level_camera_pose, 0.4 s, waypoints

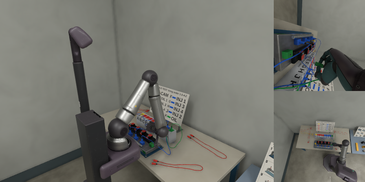R 101 709 1139, 33 53 78, -89 -10 44, 2, tips 19 34 106, 18 57 107, 7 45 63, -10 43 56, -22 42 51. Base. Camera 903, -1 32 95, 100 4 0
R525677535533553578411490544002t500500500i500500500m500500500r500500500l500500500 B500500500

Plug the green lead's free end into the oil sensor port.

R522692538550540577416500554000t499507497i502492495
